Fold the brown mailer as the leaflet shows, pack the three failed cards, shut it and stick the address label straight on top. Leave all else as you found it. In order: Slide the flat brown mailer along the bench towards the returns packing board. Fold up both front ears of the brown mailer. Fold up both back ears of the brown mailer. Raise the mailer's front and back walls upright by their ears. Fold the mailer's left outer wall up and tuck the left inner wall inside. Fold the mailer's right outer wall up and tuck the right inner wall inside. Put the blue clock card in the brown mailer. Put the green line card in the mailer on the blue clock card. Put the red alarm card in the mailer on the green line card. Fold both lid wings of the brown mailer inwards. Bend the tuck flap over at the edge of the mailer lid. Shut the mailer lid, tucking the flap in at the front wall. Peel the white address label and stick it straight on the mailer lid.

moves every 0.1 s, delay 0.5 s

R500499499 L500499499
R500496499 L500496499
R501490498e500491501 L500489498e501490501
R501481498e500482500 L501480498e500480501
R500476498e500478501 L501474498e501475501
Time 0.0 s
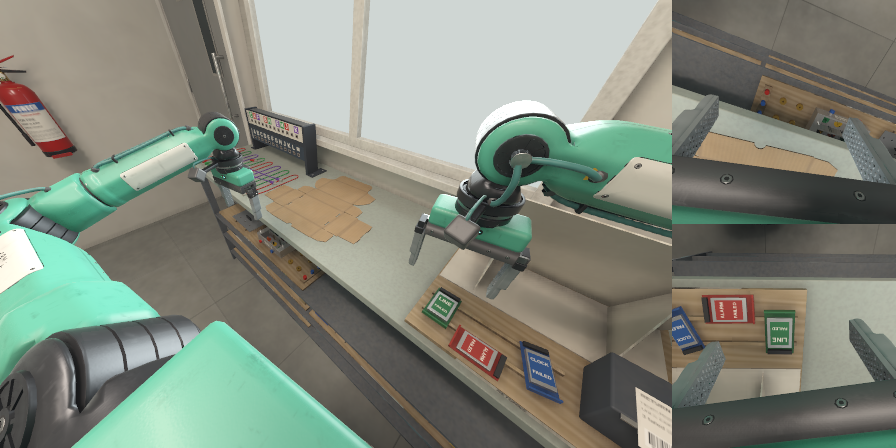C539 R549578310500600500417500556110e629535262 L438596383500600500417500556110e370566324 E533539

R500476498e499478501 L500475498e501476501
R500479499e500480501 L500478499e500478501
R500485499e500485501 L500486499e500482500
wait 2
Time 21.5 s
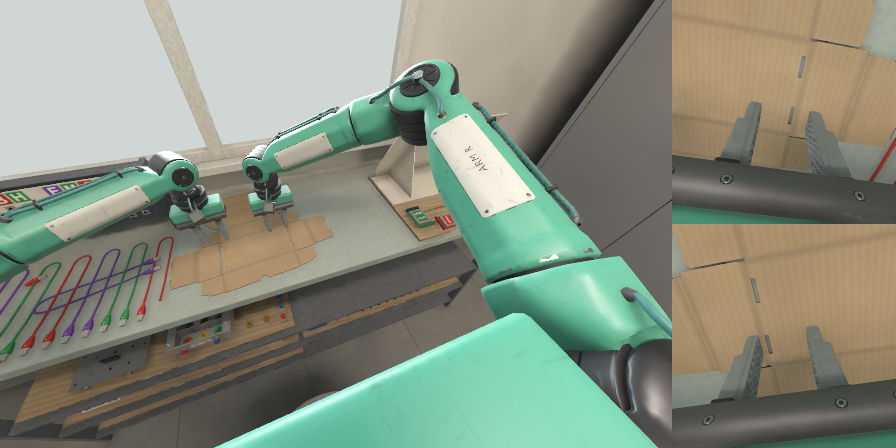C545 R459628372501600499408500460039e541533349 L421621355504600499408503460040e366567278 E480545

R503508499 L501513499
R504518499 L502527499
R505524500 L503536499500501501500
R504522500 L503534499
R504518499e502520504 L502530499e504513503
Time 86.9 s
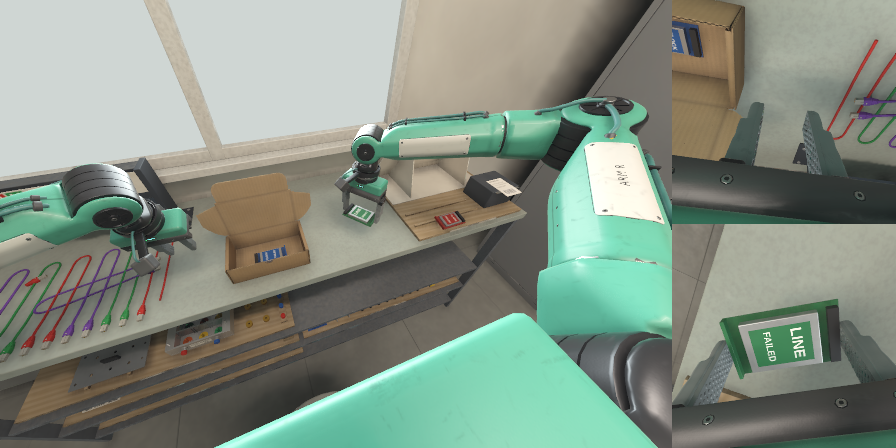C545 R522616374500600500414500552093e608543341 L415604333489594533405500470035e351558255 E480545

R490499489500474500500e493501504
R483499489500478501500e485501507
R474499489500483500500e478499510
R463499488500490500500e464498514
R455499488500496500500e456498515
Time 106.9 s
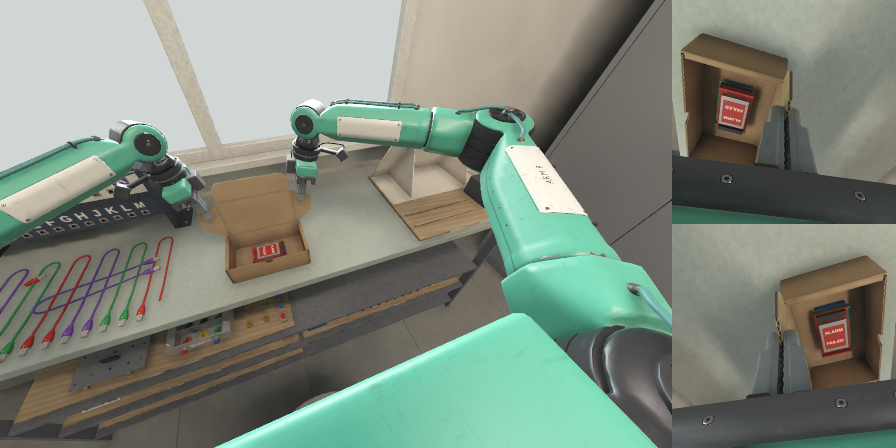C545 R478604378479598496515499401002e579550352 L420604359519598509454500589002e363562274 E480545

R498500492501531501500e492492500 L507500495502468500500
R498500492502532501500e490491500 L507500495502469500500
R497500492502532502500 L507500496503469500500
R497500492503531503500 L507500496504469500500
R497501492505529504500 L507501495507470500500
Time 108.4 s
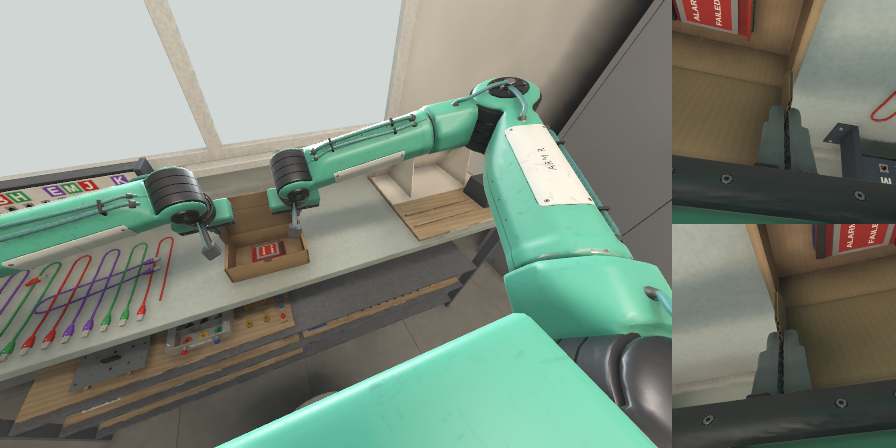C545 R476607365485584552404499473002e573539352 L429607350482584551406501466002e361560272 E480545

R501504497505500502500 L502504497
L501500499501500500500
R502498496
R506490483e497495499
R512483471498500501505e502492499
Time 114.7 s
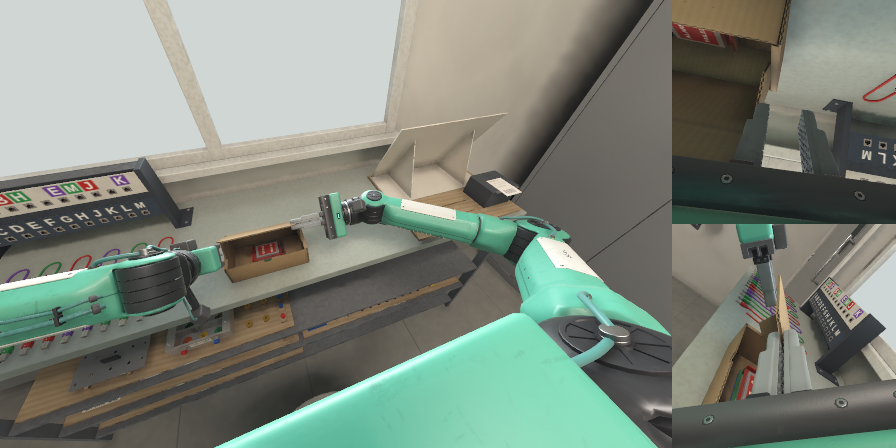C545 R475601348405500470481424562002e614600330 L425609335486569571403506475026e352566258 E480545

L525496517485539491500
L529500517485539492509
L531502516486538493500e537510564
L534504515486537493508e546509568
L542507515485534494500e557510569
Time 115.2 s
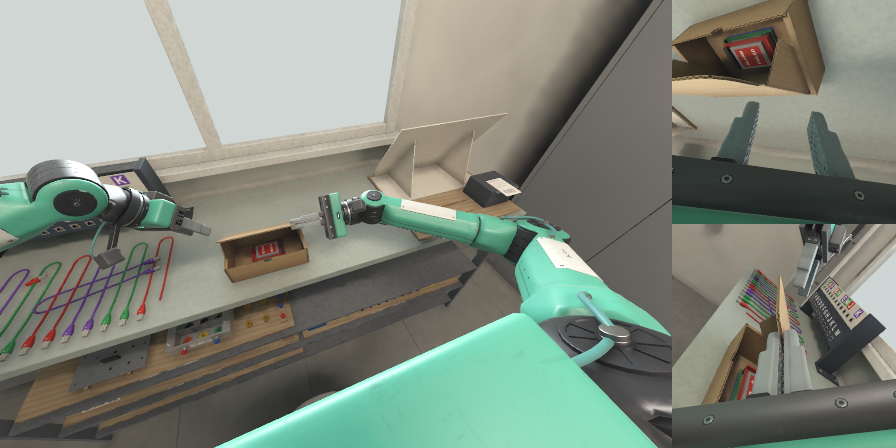C545 R475601349405500470481424562002e614600330 L425597342536585537408526529052e347555247 E480545

L549511514484530495505e566512566
L548514509486524496500e563514553
L540516503489518497500e553514538
L524515496494510498500
R499500498503500500500 L510511492498504500500
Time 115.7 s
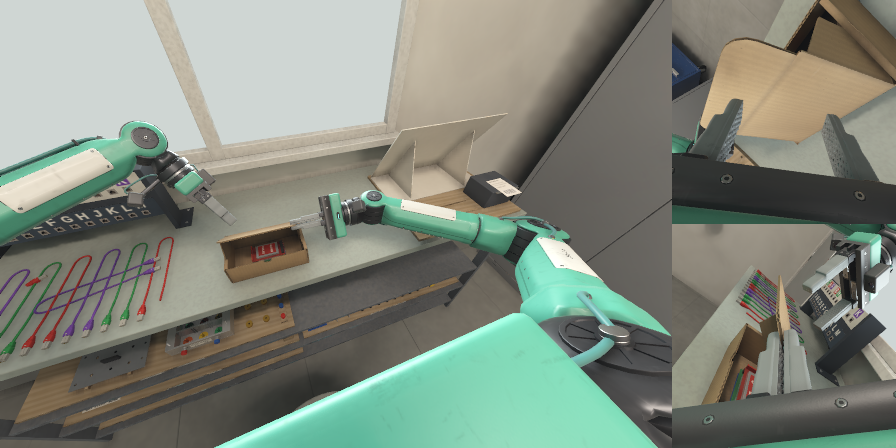C545 R475601348405500470481424562002e614600330 L441599351555581480449551569070e364560276 E480545

R499502496514500504500e497516494 L502506493502502502500
R500504495527500508500e495531486 L501503495505503505504
R501506496534501511500e494533484 L502504494508504508500
R501506497535501512500 L502505494510505511500
R500507498536500512500 L501505493512505512500
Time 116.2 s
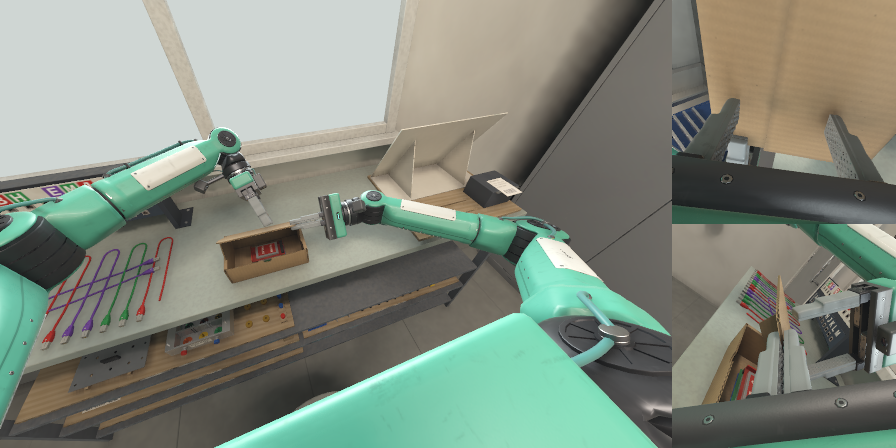C545 R475601348405499470481423561002e614600329 L460606353547571447477568570075e391567299 E480545

R499507500536500511500 L501505494512504512500
R498507501537501511500 L500506495513504513500
R498506502536501512500e492517492 L501506495512504513497e501483500
R498506503536501512500 L501505496511503511500
R498505504536501511500 L500504497508502507500
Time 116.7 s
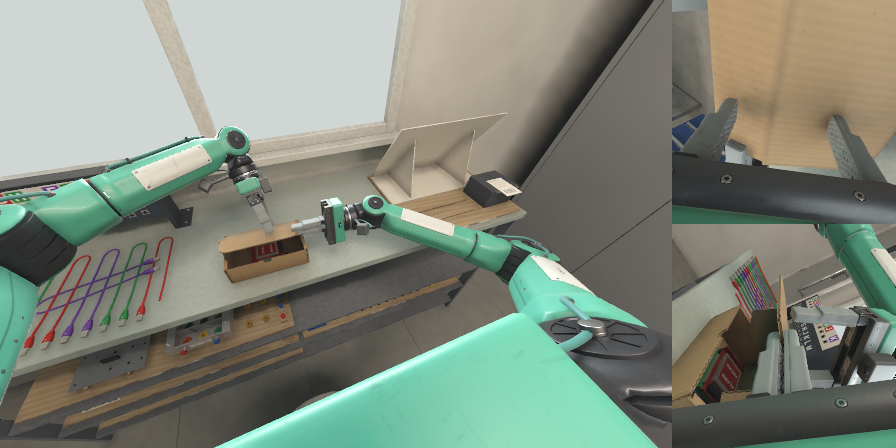C545 R476604346405500469495402518002e613611323 L461608351533583454474555580079e390563299 E480545

R497506505536502511500 L500503497504501504500
R497504504531501510500 L500501497502500501494
R498499501508501503500e497502500 L500499496504500501500
R499494498484502494500 L501497494508500502494
R501492496472502490500 L502495492514500504500
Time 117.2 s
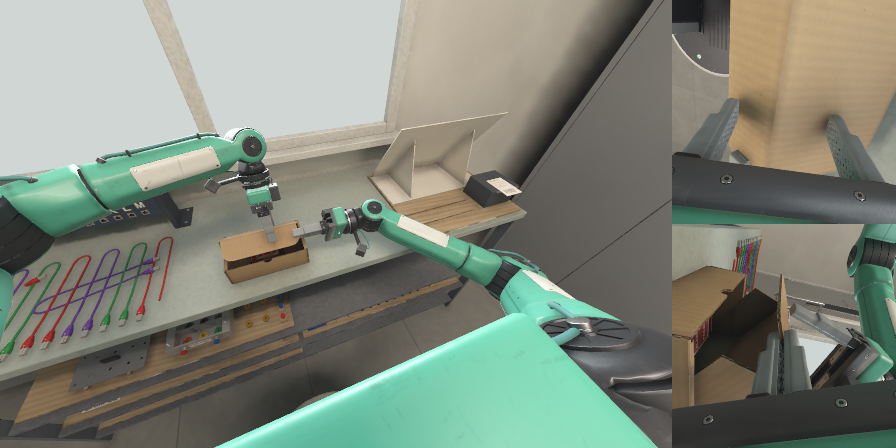C545 R475609347405500469515411457002e608621319 L461610350511596472470530591077e390554299 E480545

R501493497472501490518 L502495491516500505494
R500495498481501494500 L501496494511500504500
L500498497504500501496
R500499499499500499500
hold
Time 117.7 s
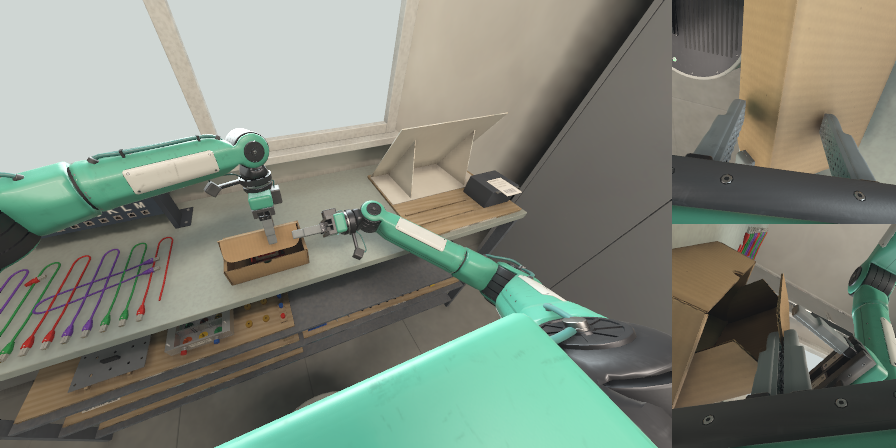C545 R475609347405500469518418445002e607624317 L462610349506598483469518594066e389552298 E480545

hold
hold
R519499507500499500500
R537500518500497499500e518489496
R536504533499496491500
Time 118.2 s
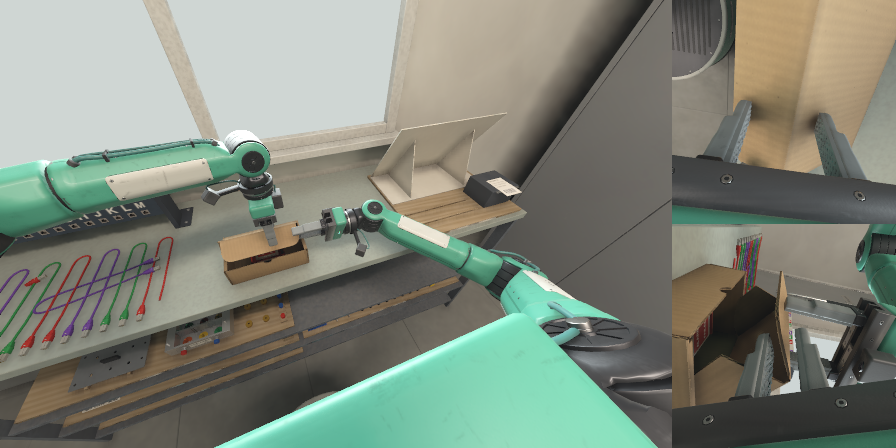C545 R475608347405500470511407464020e609621319 L462609348502600496469504595057e386548296 E480545

R520508544498496483497
R499512552498496477500
R483516554498496474495
R475518553498496474500e445471547 L499500499501500500500
R472520548498496476496e439472541
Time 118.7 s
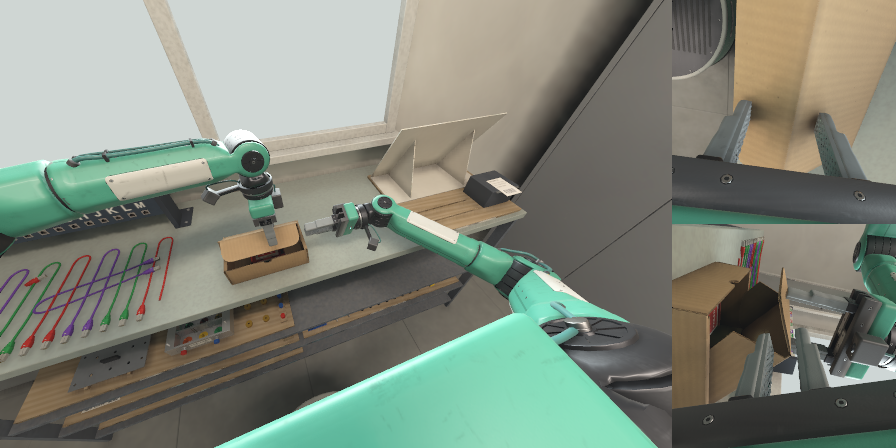C545 R485608352405502467510407465020e613619317 L462609348502600496469504595057e386548296 E480545

R465522532499497479500
R456524514500498482497
R449525497500498486500
R448524486500499490500
R457519476500500494500e467503503
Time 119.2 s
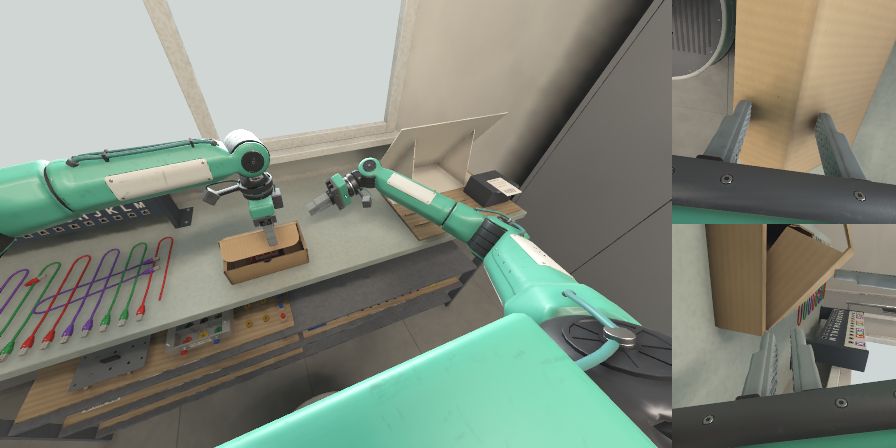C545 R481616379417537459474409469007e599604336 L462609348502600497469504595057e386548295 E480545

R470512472e485505499
R486505475e498506498
R497502481 L500501499502500501500
R502500491 L498506501511498504500
R501500496 L497510504520497507500e495491495
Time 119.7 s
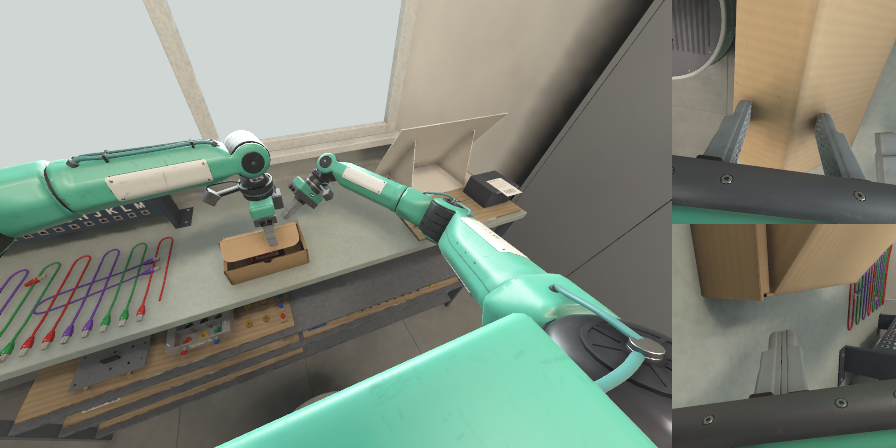C545 R458629382431557455453418469000e570599347 L462609348502600497469504595056e386548295 E480545

L496513507518498506500
L495514509510499504500
L495515509501500501500
L496513508496500499500
L498512504498500499500
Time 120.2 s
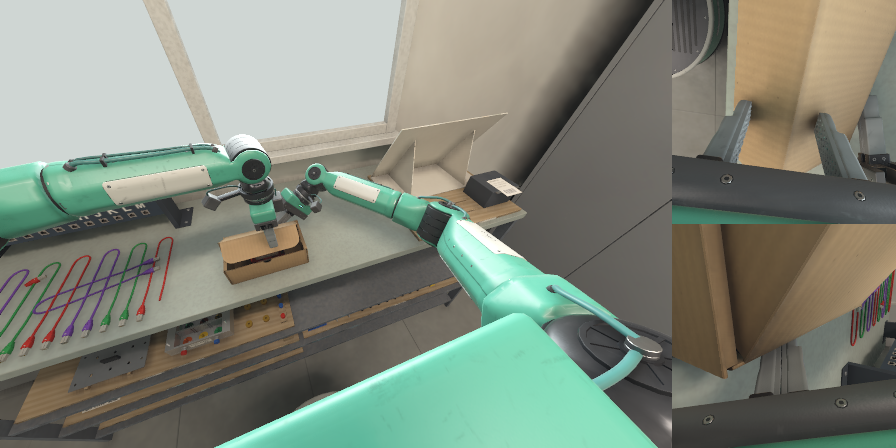C545 R453632374431558456452418469000e569601346 L462611348498600507467493594057e385548295 E480545

L500511499501500500500
R500499498500499500500 L501512495
L501513494
R500499498 L501510496
L500505498498500499500
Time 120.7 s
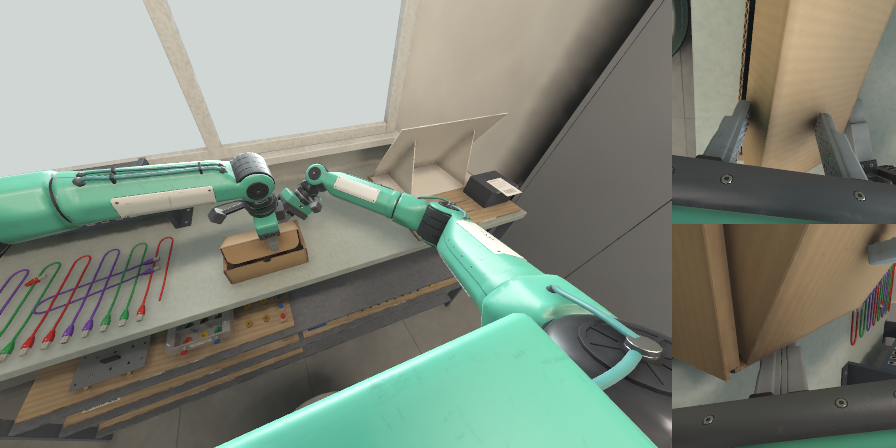C545 R453632374431557456452418469000e569601346 L460617352495599515467484593057e385548295 E480545

hold
hold
L501504496498500500516
R503498500 L502505492498500499528
R518495511 L503507490496500499500
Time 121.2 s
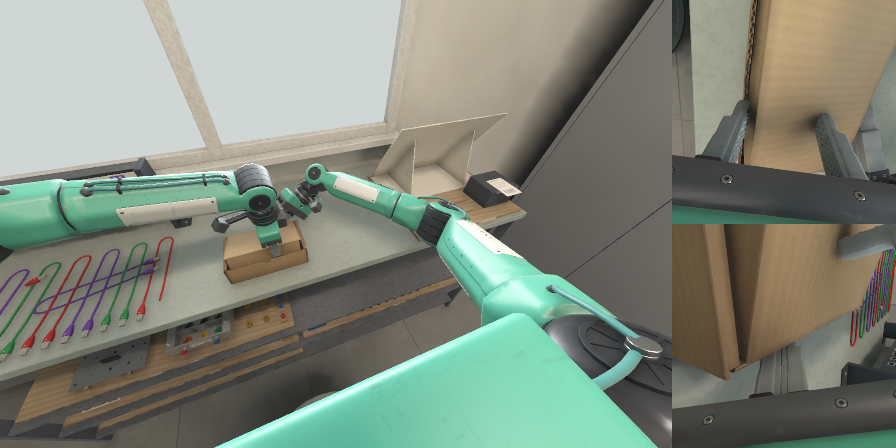C545 R453632374431558455452418468000e569601347 L461621351494598518467481592058e385551295 E480545

R534490523 L503506491495500498505
R543487529500502500500 L504508492494500498500
R544487526500503500500e525490500 L502508494495500498500
R546484518500508500500e539490496 L501506496495500498500e502504502
R550480510500513500507e552491490 L501504497
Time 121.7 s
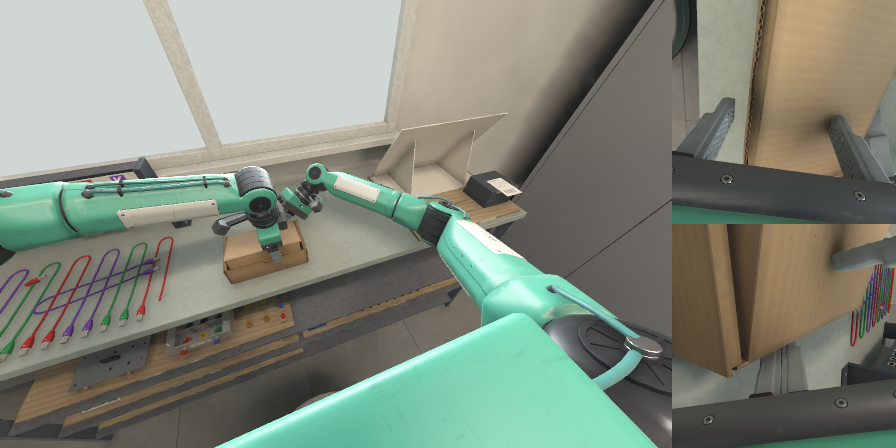C545 R454631374432557455452418468000e569601346 L461622349495599516467483593086e385552295 E480545

R553475500500519500500e567491480
R554473493500524500505e574487472 L501500498
R556472489500526500500e575481466 L500488498
R556473490500526500500e569476462 L499475498498499499494
R557475492500526500500e563472458 L495470500499494499500
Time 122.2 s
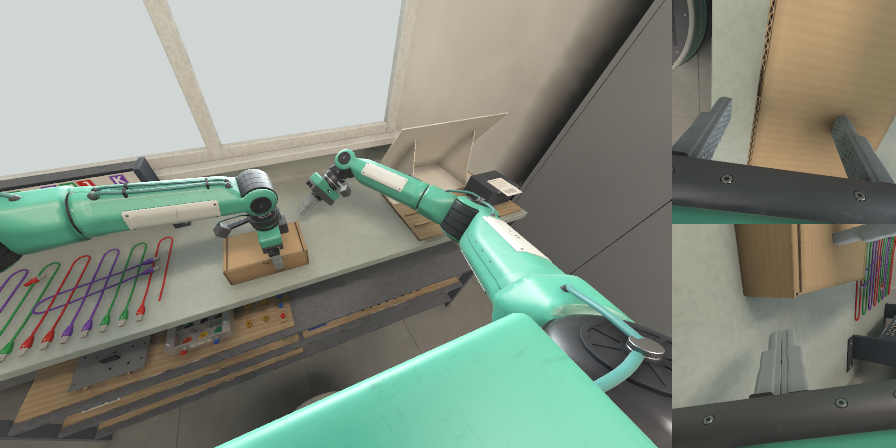C545 R477625386428557461449418473000e583596345 L462625347498600509466491594089e385554295 E480545

R558478494500525500505 L491475502499489499494
R561483498500523499500 L487482504499483499500
R563487503499522499503 L483488505498479499494
R564490506499522499500 L481491506499476499500
R565491506499522499503 L481492506499475499494
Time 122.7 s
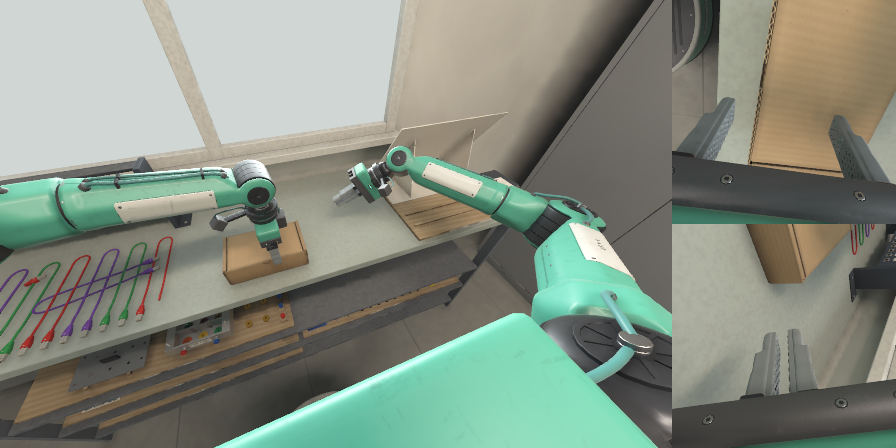C545 R506611383418558496442418497008e620587330 L462619347498600507465493593083e384551295 E480545

R566492506500522499500 L481492506499475499500
R566492506500521498500 L481492506499475499494e495495495
R567492507499521498500 L481492506499475499500
R566492506499521498505e511473463 L481492507499475499494
R566493504499520499500e509477463 L482493506499476499500
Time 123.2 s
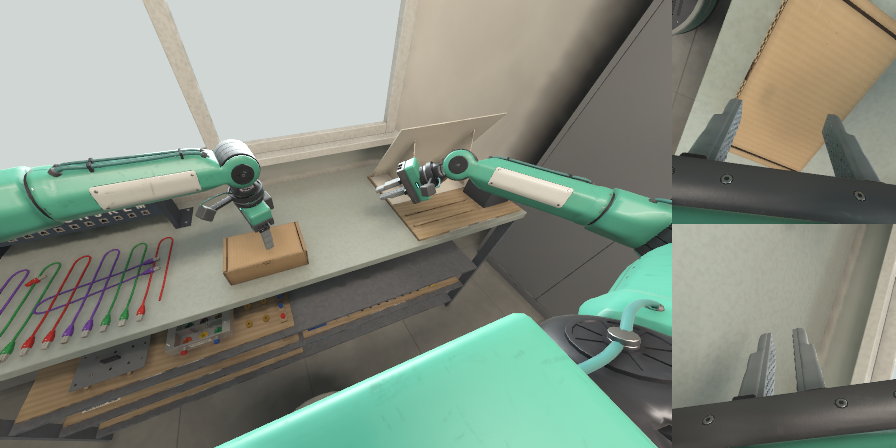C545 R539605384425559529445419522020e645571305 L454612350498600505435495576065e381548292 E480545

R566495503500518499500 L483493505499478499494
R566498501500515499500 L488494503499484499500
R565501500500512499500 L492496502500489499494
R564502499500510499500 L496497501
R565502498500509500500 L498498500500498500494
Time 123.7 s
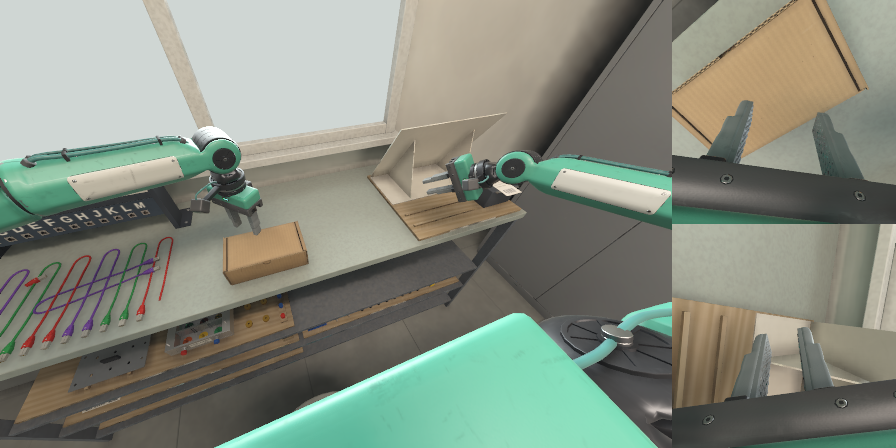C545 R574601388443561555456421543024e655553282 L444608354499600501408498539053e378545289 E480545

R564502497500509500500 L499499499
R564503498500509500500 L499500498500500500494
R564503498500509499500
R563503497500510499500 L499499499500500500494
R559502497500509499500 L500499499
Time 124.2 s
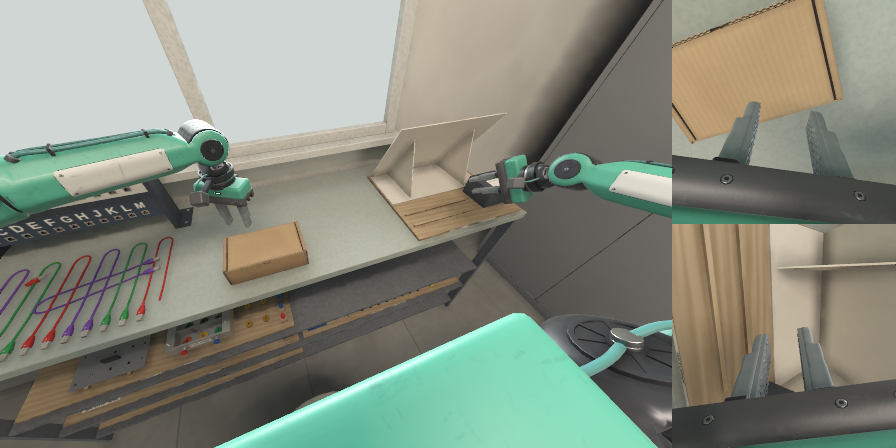C545 R608601388458562566467421552024e657544266 L440606356500600501402500518035e376545288 E480545

R552502497500508500500 L500499499500500500494
R539501498500506500500
R526500498500504500500 L499499499500500500494
R512499499
L499499498501500500496
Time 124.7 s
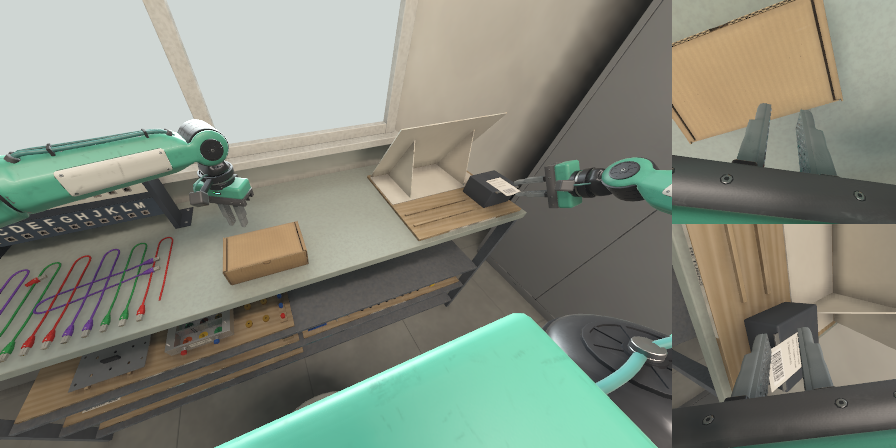C545 R642603387469562572476421557024e658546257 L439606356500600500402500517023e376545288 E480545

hold
L500499499500500500497
hold
hold
hold
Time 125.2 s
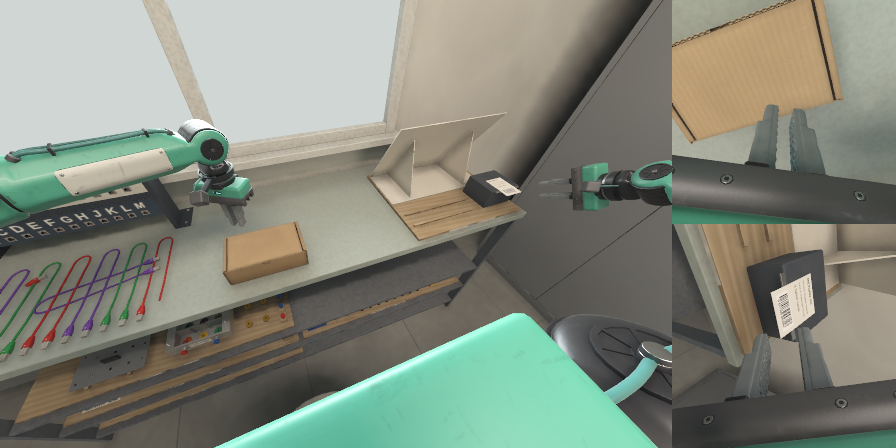C545 R657604387474562574480421558024e658548255 L439606356500600500402500517004e376545288 E480545

hold
R499498498 L498500498
R498498498
hold
R499498499 L499499499
hold
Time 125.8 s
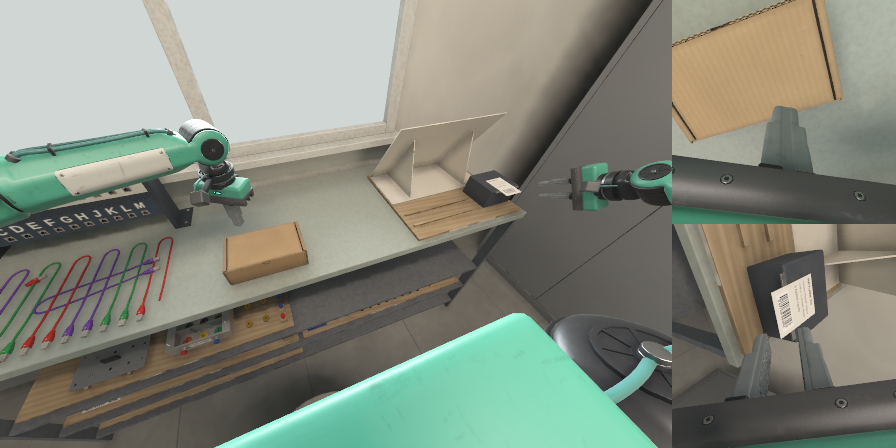C545 R657604387474562574480421559024e658548255 L440606356500600500402500518000e376545288 E480545

hold
R500507506506500502500
R501516512512500504500
R502521516515500505500
R501518515515500504500
R498514514513500504500
R496512514512501504500
